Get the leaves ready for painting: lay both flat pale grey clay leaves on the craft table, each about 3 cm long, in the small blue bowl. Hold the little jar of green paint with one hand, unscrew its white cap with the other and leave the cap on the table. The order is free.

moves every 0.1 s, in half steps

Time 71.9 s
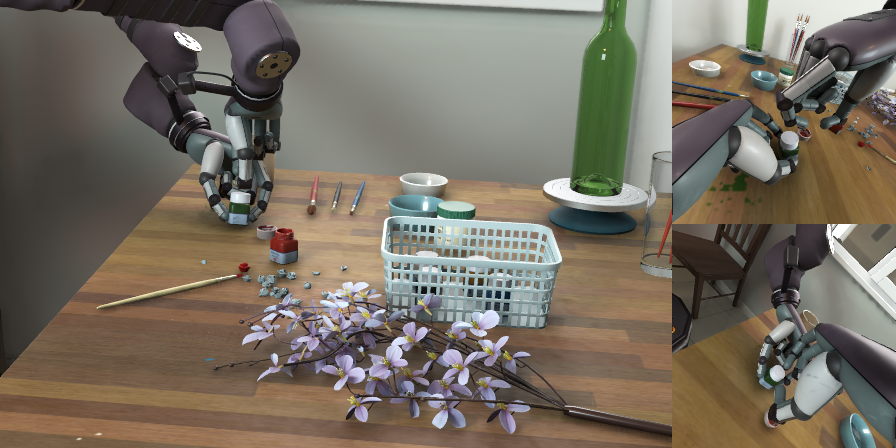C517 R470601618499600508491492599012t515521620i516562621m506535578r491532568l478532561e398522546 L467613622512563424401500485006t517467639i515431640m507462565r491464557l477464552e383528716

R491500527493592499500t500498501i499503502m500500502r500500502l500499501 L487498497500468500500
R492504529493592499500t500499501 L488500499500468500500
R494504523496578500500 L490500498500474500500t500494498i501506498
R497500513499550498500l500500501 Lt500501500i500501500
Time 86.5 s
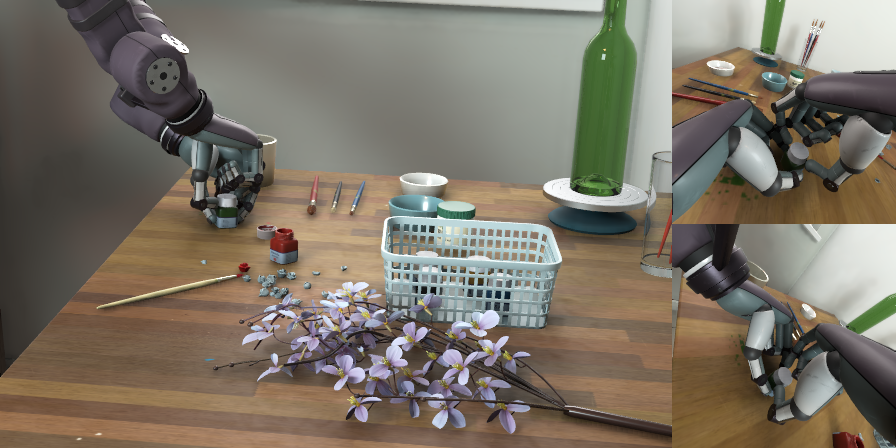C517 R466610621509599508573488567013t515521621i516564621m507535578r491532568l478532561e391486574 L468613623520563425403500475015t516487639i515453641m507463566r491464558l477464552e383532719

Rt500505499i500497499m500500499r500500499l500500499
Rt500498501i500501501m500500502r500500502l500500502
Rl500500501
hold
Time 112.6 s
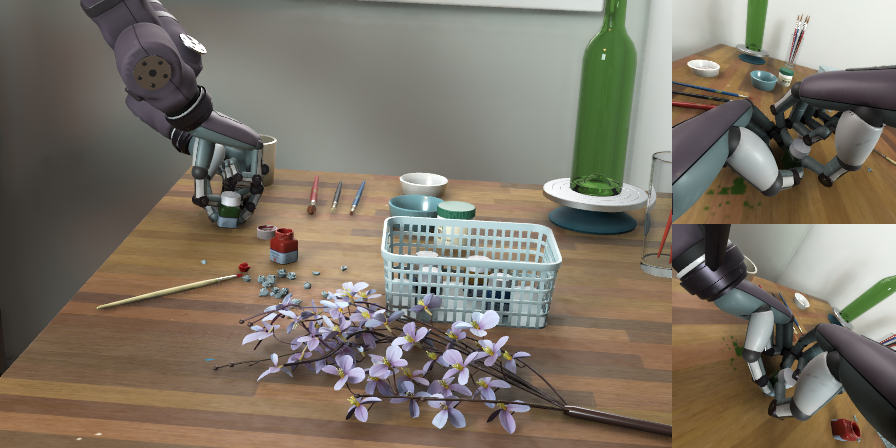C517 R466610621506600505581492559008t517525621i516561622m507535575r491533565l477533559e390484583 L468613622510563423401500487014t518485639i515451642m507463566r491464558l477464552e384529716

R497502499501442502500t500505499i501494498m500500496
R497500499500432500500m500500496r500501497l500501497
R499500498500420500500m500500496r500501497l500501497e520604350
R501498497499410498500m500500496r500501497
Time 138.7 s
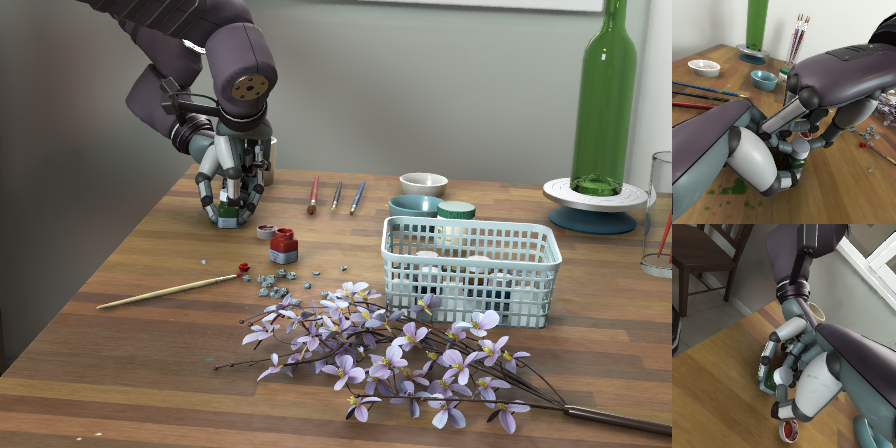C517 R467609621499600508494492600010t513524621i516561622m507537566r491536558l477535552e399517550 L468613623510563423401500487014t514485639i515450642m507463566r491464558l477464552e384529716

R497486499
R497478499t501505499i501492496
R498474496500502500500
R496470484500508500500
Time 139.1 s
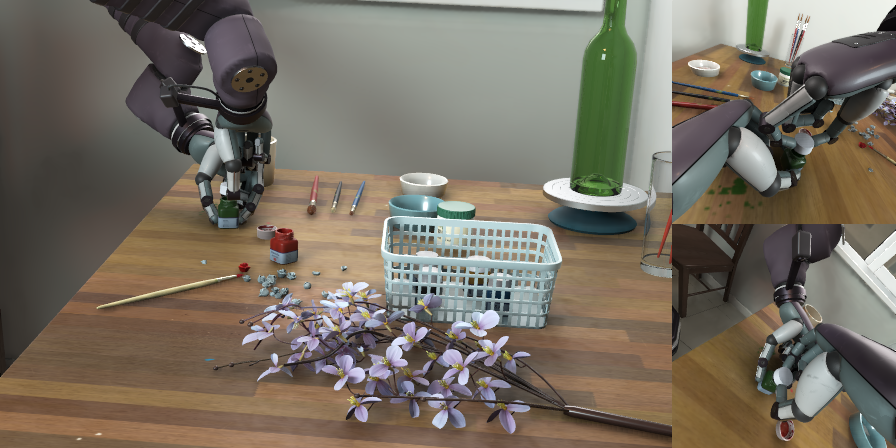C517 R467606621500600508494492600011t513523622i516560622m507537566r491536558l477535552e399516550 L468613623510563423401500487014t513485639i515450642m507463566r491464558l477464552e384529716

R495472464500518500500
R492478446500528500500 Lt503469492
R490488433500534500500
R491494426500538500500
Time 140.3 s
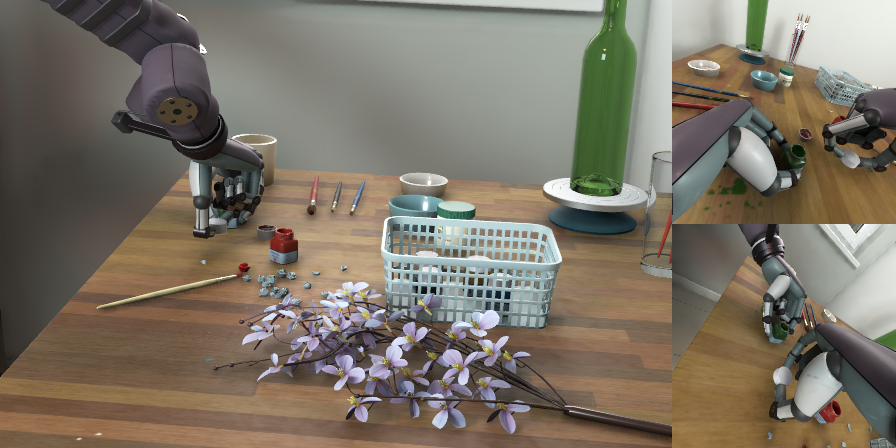C517 R465613598503600507542493590011t515523622i516560622m507537566r491536558l477535552e387505540 L468613623510563423401500487014t514485639i515450642m507463566r491464558l477464552e384529716

R498536501
R498524501
R498512501
hold
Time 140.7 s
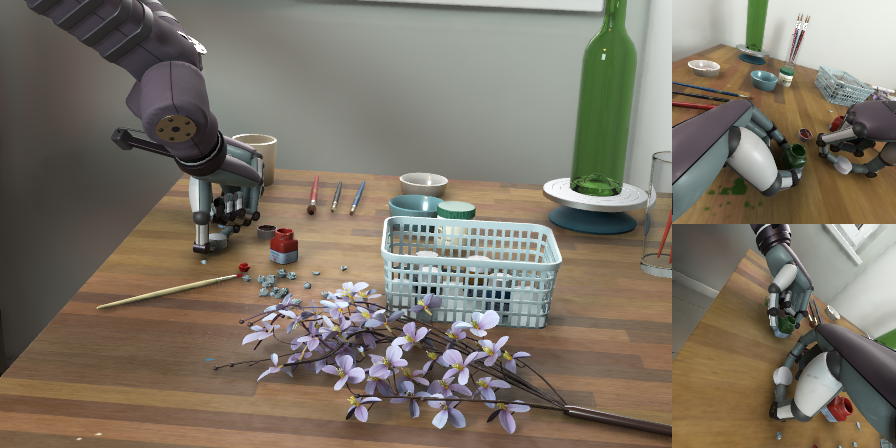C517 R465618598503600506543493590011t515523621i516560622m507537566r491536558l477535552e389507540 L469613623510563423401500487014t515485639i515450642m507463566r491464558l477464552e384529716

hold
hold
Rt501503499i501496498 Lt502484497i502516493
Rt500500501i500499500 Lt499500500i500501500
Rt500498500i500502500 Lt500502500i500498500
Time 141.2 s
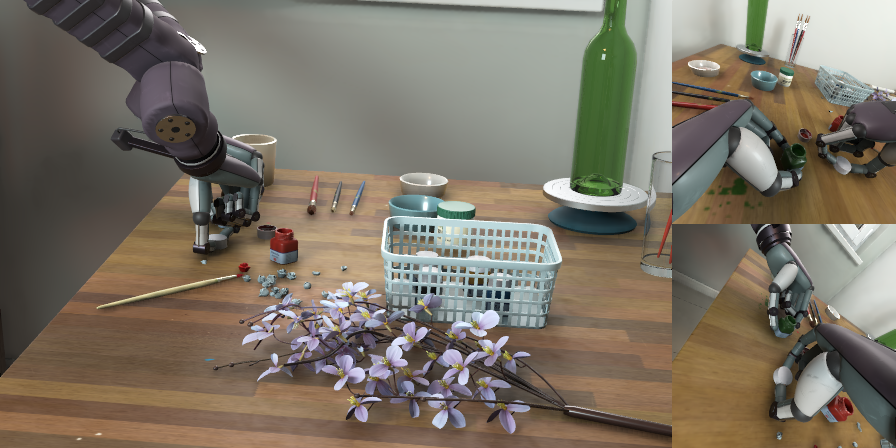C517 R465618598503600506542493590011t515523622i516561622m507537566r491536558l477535552e389507540 L469613623510563423401500487016t515487639i515449643m507463566r491464558l477464552e384529716

R498500501t499495501i499504500 Lt500504500i501496500
Lt501508500i501485499m500500502r500502503l500501502
Rt500497500 Lt501520500i501469497m499500505r500503507l500502505
Rt500497500 Lt500512500i500475498m499501507r500504508l500502505
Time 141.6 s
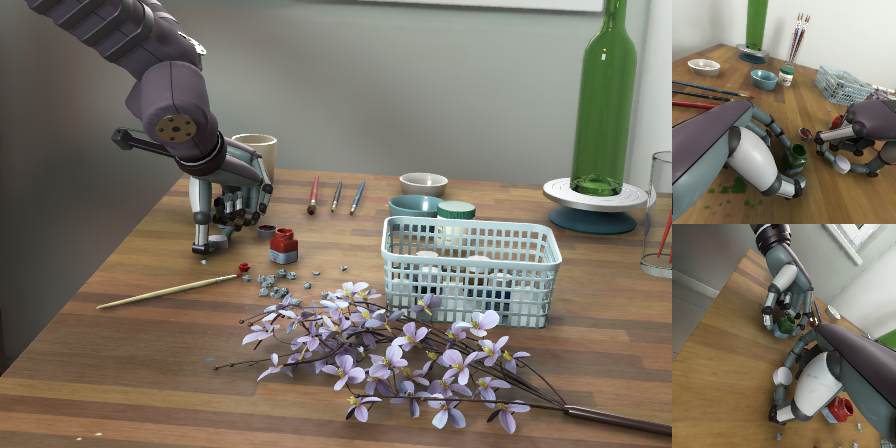C517 R465618598503600506542493590016t514520621i515565622m507537566r491536558l477535552e389507540 L468614623510563423401500487041t516501640i516427641m507463569r491466562l477466556e384529716

Lt499502500i499488499m499501507r500502508l500501506
Rt500497500 Lt499491500m500501507r500501505l501502505
Lt500492500m500501506r500500504l501502504
Li500501500m500501505
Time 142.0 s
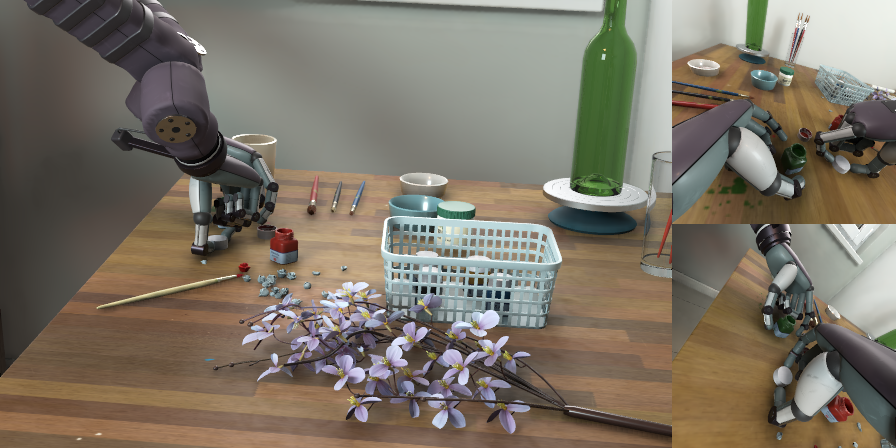C517 R465618598503600506542493590018t514518621i515565622m507537566r491536558l477535552e389508540 L468613622510563423401500487037t515495639i515422641m506464578r491468569l478468561e384529716

Rt499498501 Ll500500501
Lt500499500l500500501
hold
hold
Rt500499501
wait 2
R498490501 L494494510
R498478501 L489488522
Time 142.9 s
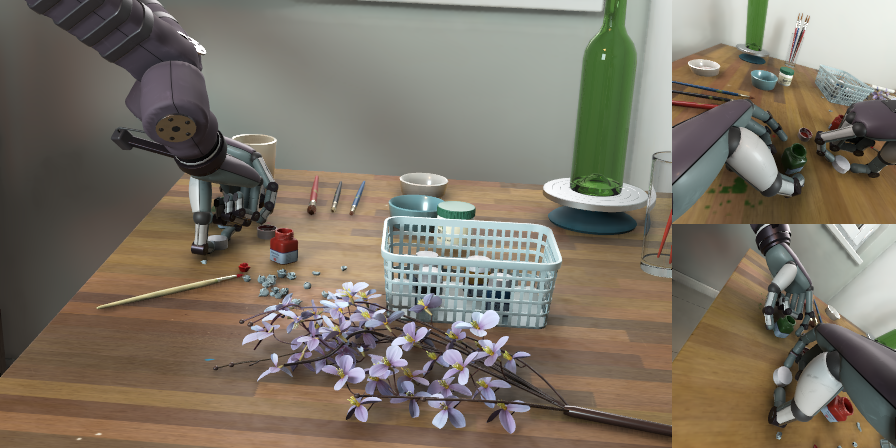C517 R465618598503600506543493590019t514517622i515565622m507537566r491536558l477535552e389507540 L468613623510563423401500487035t515494639i515422641m506465580r491468570l478468563e384529716

R498462501 L485476537
R496446502t501501500m500499505r500498504l501498504 L483466545
R496432502i500501500m500498509r500498506l501498505 L481448550
R497424504m500498511r500498506l501498505 L482430552
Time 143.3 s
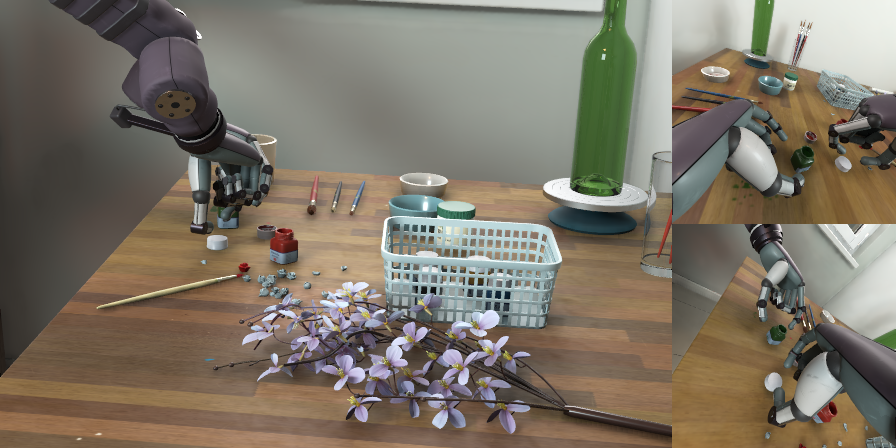C517 R465609598503600506543493590018t514518622i515565622m507535572r491534562l478533556e386503540 L466607630510563423401500487035t515494639i515422641m506465580r491468570l478468563e380524721

R498420501m500500507r500499507l500499506 L482418552
R498418501m500500505r500498506l500498505 L485414549
R498418501r500498505l500499504 L486424539
R498418501 L491438530
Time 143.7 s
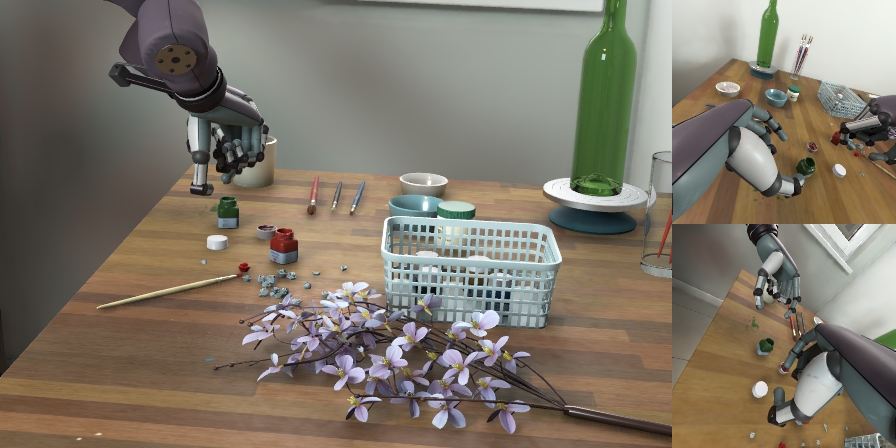C517 R465597598503600506543493590017t515518622i515566622m507535579r491532569l478532562e382496541 L464595637510563423401500487035t515494639i515422641m506465580r491468570l478468563e375511724

R498426501m500500501l500500501 L492462520
R498438501
R498458501
hold
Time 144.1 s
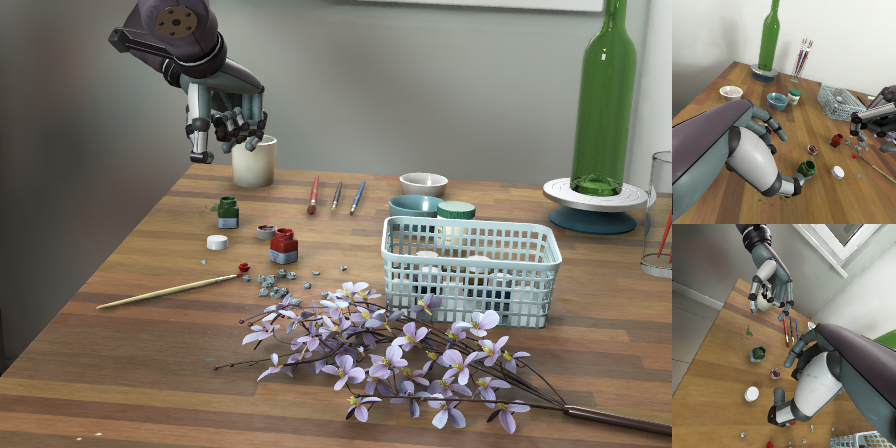C517 R465587598503600506542493590017t515518622i515566622m507535580r491532570l478532562e379491542 L463591639510563423401500487035t515494639i515422641m506465580r491468570l478468563e372506723

hold
hold
hold
hold
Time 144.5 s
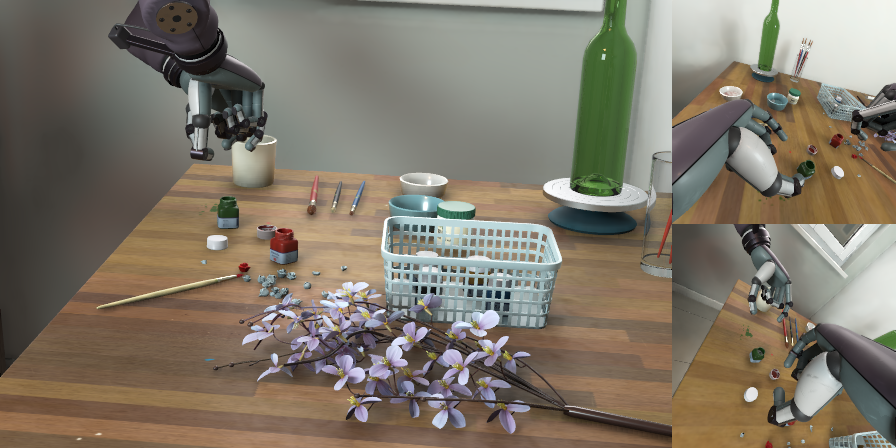C517 R465587598503600506542493590017t515518622i515566622m507535580r491532570l478532562e378490542 L463591639510563423401500487035t515494639i515422641m506465580r491468570l478468563e372505723

hold
hold
L498498501
hold
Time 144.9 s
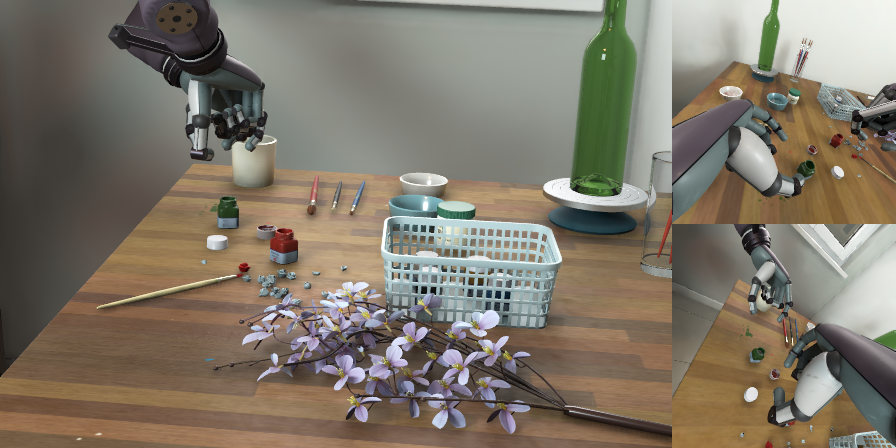C517 R465587598503600506542493590017t515518622i515566622m507535580r491532570l478532562e378490542 L463591639510563423401500487035t515494639i515422641m506465580r491468570l478468563e372505723

done
